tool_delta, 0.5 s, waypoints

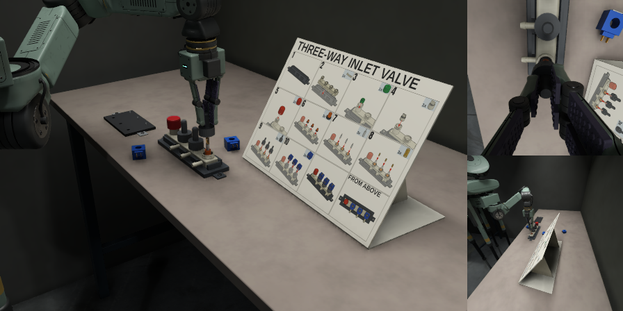R -72 409 1050, 1 100 0, 82 0 57, 12. Base. Camera 1391, -1 44 90, 100 2 0

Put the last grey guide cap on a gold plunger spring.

R499501509500500500488 B500500500
